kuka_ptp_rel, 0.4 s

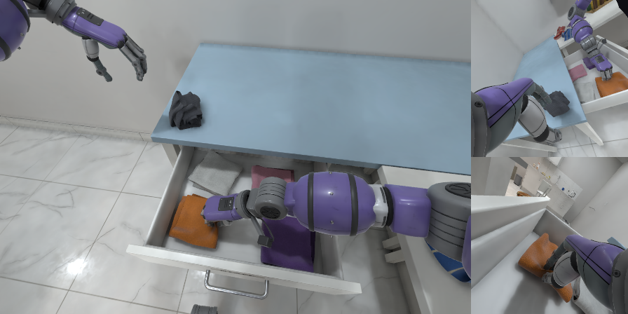R joints 84 26 -103 100 62 -25 -13, 337 92 698, 0 16 -99, -2 99 16, 6, tips 14 36 124, 21 57 127, 3 57 126, -13 57 122. L joints 103 52 -52 58 104 -93 -70, 571 351 987, 0 0 -100, -26 97 0, 60, tips 15 -9 124, 21 -84 125, 4 -84 125, -13 -85 122. Torso joints 398. Base. Head 9 54. Camera 169 11 1267, 58 9 -81, 15 -99 0

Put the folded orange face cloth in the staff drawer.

R: PTP_REL {A1 0.21, A2 1.26, A3 -0.23, A4 0.98, A5 0.29, A6 0.24, A7 -0.47}
R: GRIP(32.7)
R: SET_thumb({thumb_x 0.1, thumb_y -7.6, thumb_z 0.5})
R: SET_index({index_x 0.2, index_y 6.5, index_z -0.1})
R: SET_middle({middle_x 0.1, middle_y 2.7, middle_z -0.7})
R: SET_ring({ring_x -0.2, ring_y 2.8, ring_z 0.2})
L: GRIP(59.5)
